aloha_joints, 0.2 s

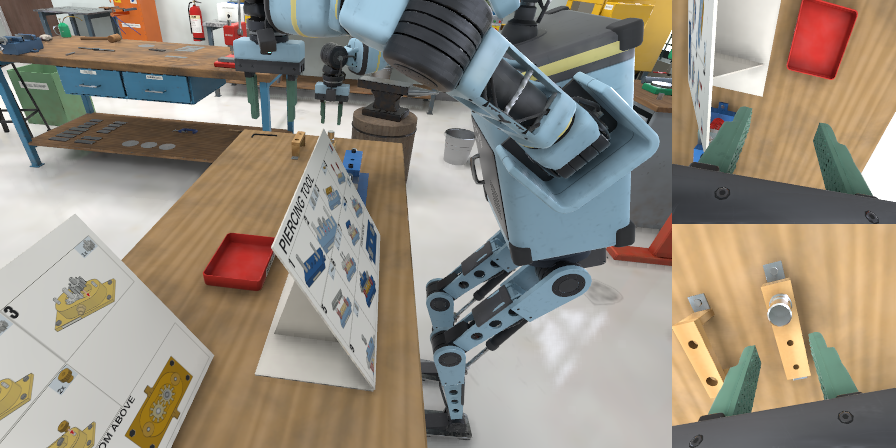R joints 110 59 -86 93 -92 91 -57, 525 -379 955, 1 0 -100, -100 0 -1, 45. L joints 147 31 -110 75 -62 96 -49, 560 220 1161, -1 0 -100, 100 1 -1, 57. Torso joints 433. Base. Camera 372 885 1380, 7 -83 -56, -99 -12 5
[2.565, 0.536, -1.915, 1.303, -1.084, 1.681, -0.859, 0.52, 1.925, 1.038, -1.499, 1.624, -1.606, 1.588, -0.987, 0.41, 0.433, 0.000, 0.000, 0.000]

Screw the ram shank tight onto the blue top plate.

[2.565, 0.536, -1.915, 1.302, -1.084, 1.681, -0.859, 0.52, 1.925, 1.038, -1.499, 1.624, -1.606, 1.588, -0.987, 0.41, 0.433, 0.000, 0.000, 0.000]
